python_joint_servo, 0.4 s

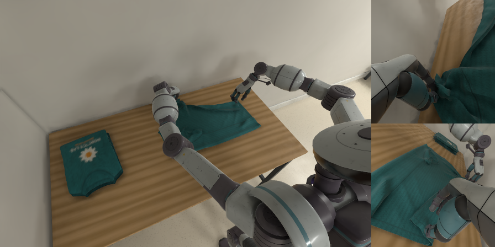R joints 102 46 -84 71 117 -68 -72, 811 -259 81, 0 0 -100, 3 100 0, 36, tips 22 30 153, 30 86 154, 6 87 155. L joints 93 19 -56 37 82 -55 -55, 1019 171 34, 15 4 -99, -55 83 -5, 0, tips 22 -53 151, 29 -71 154, 6 -63 152. Torso joints 449. Base. Camera 99 501 1080, 53 -26 -81, -40 -92 3
right.servo_j([1.780, 0.801, -1.474, 1.244, 2.047, -1.182, -1.260])
right.gripper.move(0.036)
right.move_thumb(0.022, 0.030, 0.153)
right.move_index(0.030, 0.086, 0.154)
right.move_middle(0.006, 0.087, 0.155)
left.servo_j([1.628, 0.327, -0.972, 0.651, 1.433, -0.962, -0.964])
left.gripper.move(0.000)
left.move_thumb(0.022, -0.053, 0.151)
left.move_index(0.029, -0.071, 0.154)
left.move_middle(0.006, -0.063, 0.152)
torso.move(0.449)
base.move(0.000, 0.000, 0.000)

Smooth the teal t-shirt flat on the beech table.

left.servo_j([1.621, 0.394, -0.971, 0.794, 1.393, -0.966, -0.825])
left.move_thumb(0.023, -0.061, 0.148)
left.move_index(0.029, -0.059, 0.150)
left.move_middle(0.007, -0.062, 0.152)
